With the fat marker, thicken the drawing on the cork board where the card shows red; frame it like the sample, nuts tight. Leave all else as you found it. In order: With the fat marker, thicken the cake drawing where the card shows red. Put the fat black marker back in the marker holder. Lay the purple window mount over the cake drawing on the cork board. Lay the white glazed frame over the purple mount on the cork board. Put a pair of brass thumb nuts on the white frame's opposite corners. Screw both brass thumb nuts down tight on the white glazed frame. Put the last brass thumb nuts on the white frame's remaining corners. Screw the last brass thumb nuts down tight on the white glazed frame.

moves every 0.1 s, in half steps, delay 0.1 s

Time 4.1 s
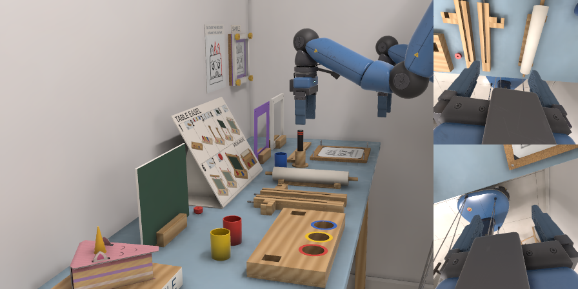C512 R644579701500600500544500590094e700544649 L563571632500600500544500590094e620536582

hold
B501497501
B504490502
B507479504
B511468505
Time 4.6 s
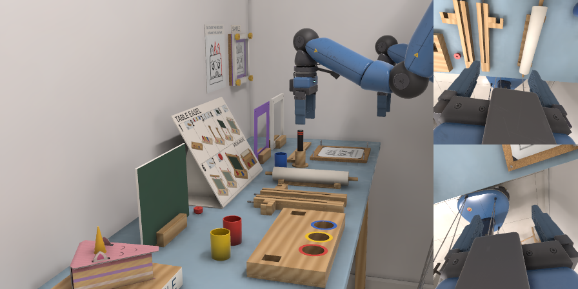C512 R644578704500600501543499590094e700544654 L563570635500600501543499590094e621536586

B514459507
L502500511 B517452508
B519447510
B520443511
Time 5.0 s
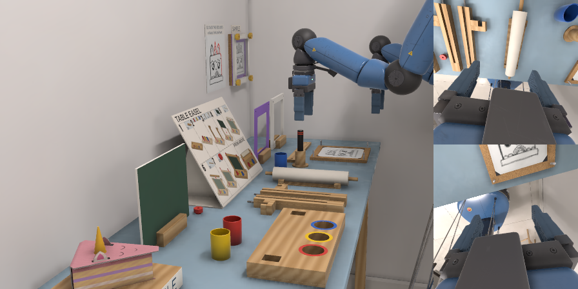C512 R644579726500600500541500591094e701544676 L565570655500600500541500591094e623536606

B521440511
B522439511
B522440511
B520444510
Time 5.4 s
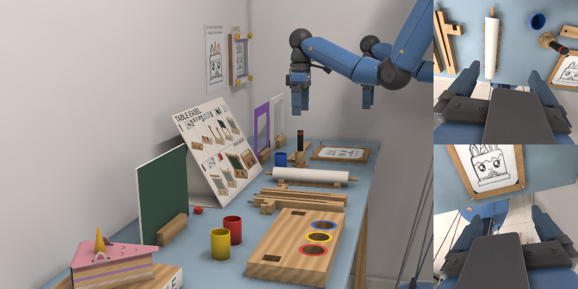C512 R642579749500600500538500592094e701544698 L566570675500600500538500593094e625536626

B518448509
B516454509
B513461508
B510470505
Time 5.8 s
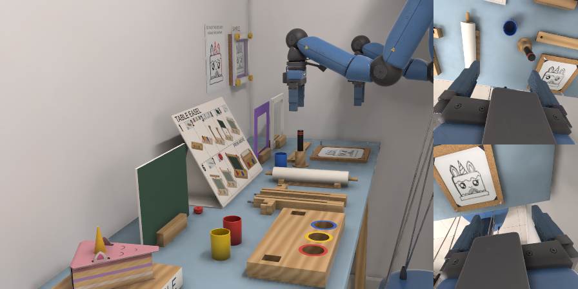C512 R640579774500600500535500594094e701544727 L566571698500600500535500594094e627536652

B507480503
B504491502
hold
hold
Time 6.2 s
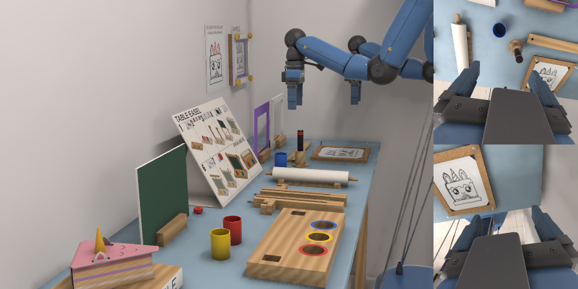C512 R639579780500600500535500594094e700544733 L566571703500600500534500594094e628536658

hold
hold
hold
hold
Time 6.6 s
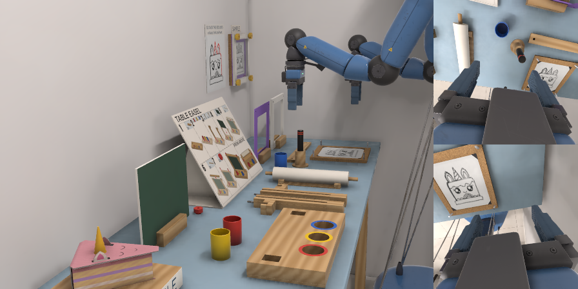C512 R639579778500600500535500594094e700544733 L566571702500600500534500594094e628536657

hold
hold
hold
R483496484504490505460 L497498493503500505500
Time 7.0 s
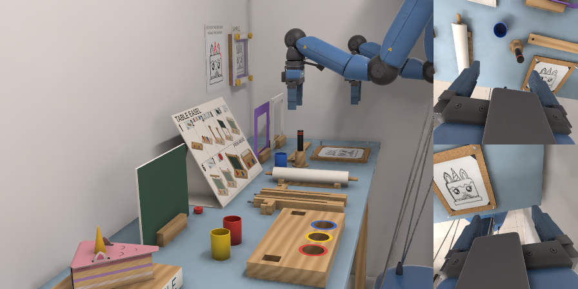C512 R639579779500600500535500594094e701544733 L566571702500600500534500594094e628536658

R465494468508478512460 L495498489506500508500
R443490445508462512460 L490500478505500506500
R422486425504448509500 L485500465503500505500
R409486413503442507460 L482500453500500504500
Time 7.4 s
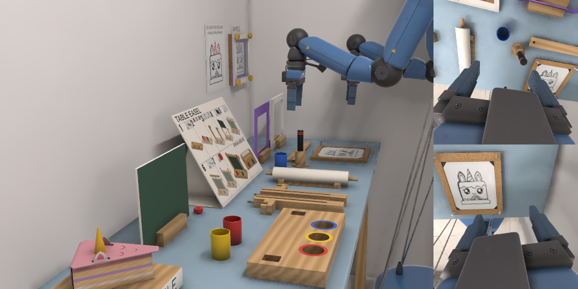C512 R627577767492600504508496600071e701544734 L564570697495600503534499594094e630538654

R407486409503440505471 L477502442499500503500
R407484409503438505500 L476502436
R409484408502438504500 L474500433499500503500
R411484407503440501500 L476498432
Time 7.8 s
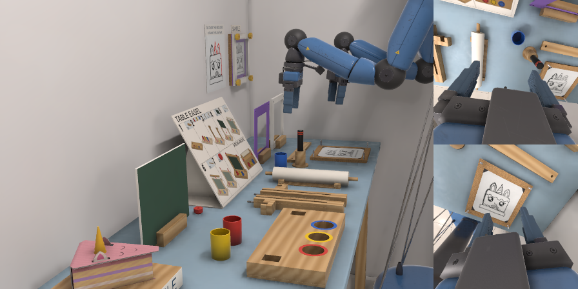C512 R609574750488599503468493594050e693545737 L559571686494600503535499594094e630538650

R411484407504440498500 L476498432498500501500
R412484409502438495500 L477500433497500499500
R412484409503438492500 L476500436
R414484413504440489500 L479500443
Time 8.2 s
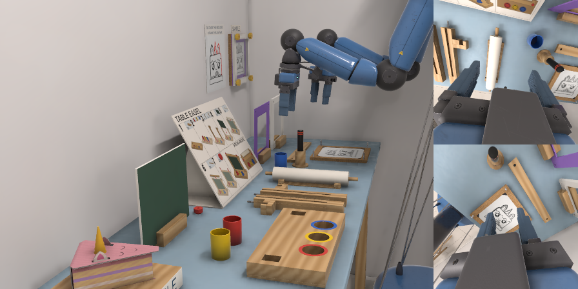C512 R588571727491600500424493565042e668540733 L553571669493600502535500594094e629539645

R421486418503446488500 L484500452
R437488435501456488500 L487500464
R456490455500468491500 L491498476499500503500
R478492477498484496500 L497498488
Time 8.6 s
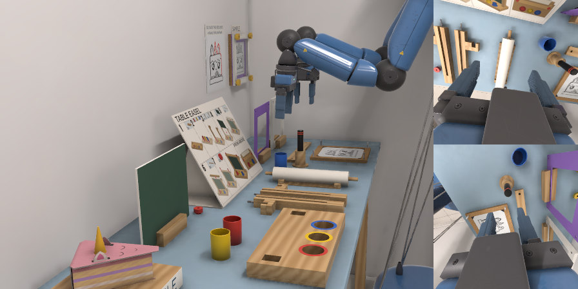C512 R574569713500600500408499538042e652533728 L550571661493600502535500594094e628539643

R496496495
R501500502501500502500
R501500502
hold
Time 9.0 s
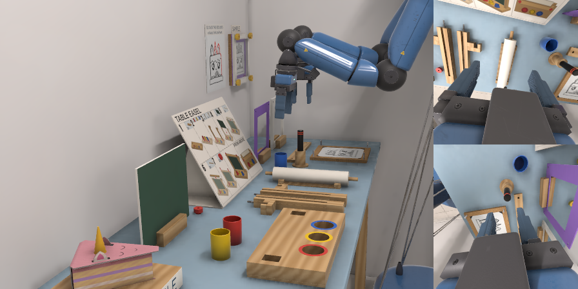C512 R573568711500600501406500534042e648530726 L550571660492600502535501594094e628539642

R500500500
R500508500e501510502 L500508500e500508500
R500524500e500524500 L500524500e500524500
R501540502e501538502 L501540502e500538500
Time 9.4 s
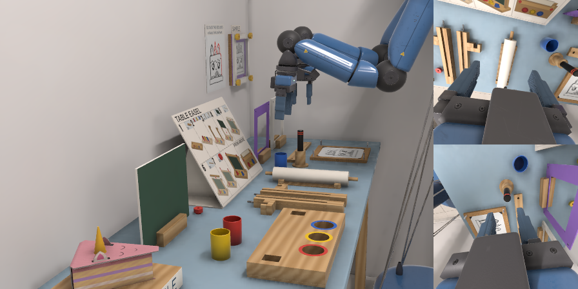C512 R573570711500600501406500534042e648531726 L550572660492600502535501594094e628539642

R500548500e501542502 L500548500e502542499
R500548500e503542501 L500548500e502542499
R500542500e501540502 L500542500e500540500
R502538499e500540500 L502538499e500540500
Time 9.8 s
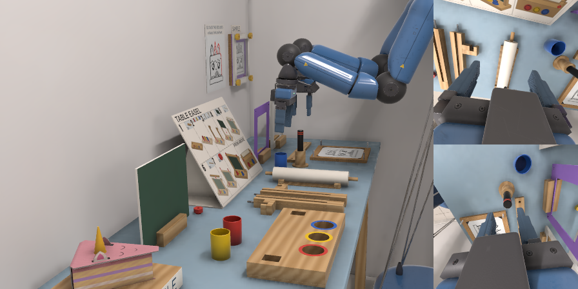C512 R573581711500600501406500534042e649542726 L550584660492600502535501594094e628550642

R502538499e500540500 L502538499e500540500
R500534500e498540501 L500534500e498540501
R500520500e496534500 L500522500e496534500
hold
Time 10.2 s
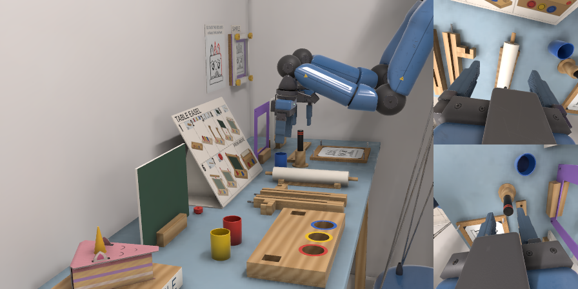C512 R573589711500600501406500534042e648551726 L550591660492600502535501594094e628559642

L500498500
hold
hold
hold
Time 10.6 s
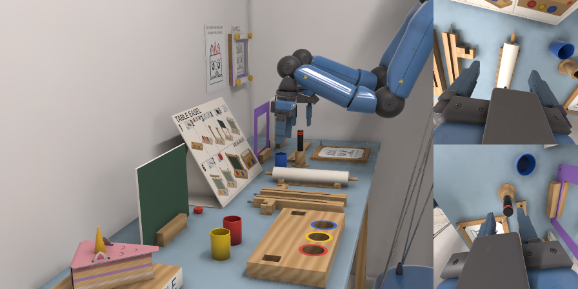C512 R573588711500600501406500534042e648551726 L550591660492600502535501594094e628559642

R498514505
R496532511
R497550508
R499564503498500501500
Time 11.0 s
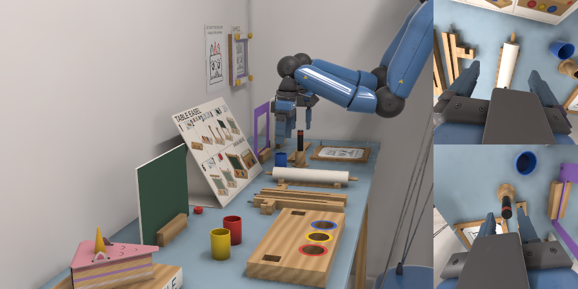C512 R572595713500600501406500534042e649551727 L550591660492600502535501594094e628559642

R500568500
R500562500
R500546500
R502528499500500500460
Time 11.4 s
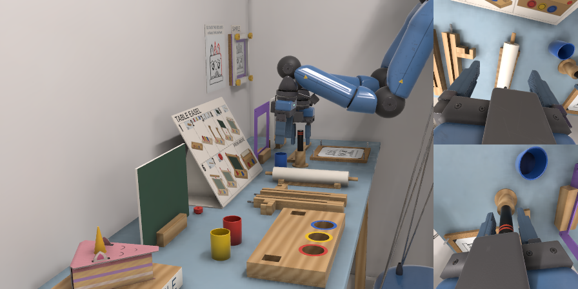C512 R572608713500600500406500534042e650552727 L550591660492600502535501594094e628559642

R502514499500500500460
R500506500500500500460
R500500500500500500460
hold
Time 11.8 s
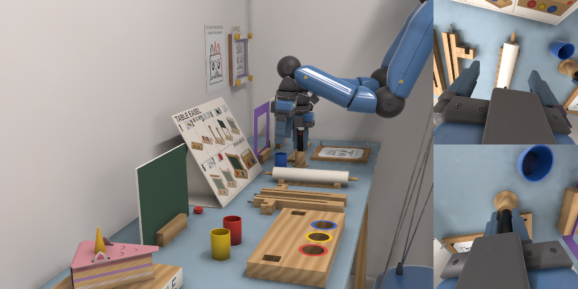C512 R572610713500600500406500534021e650552727 L550591660492600502535501594094e628559642

hold
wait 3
R500470500
R501440502
R504426503
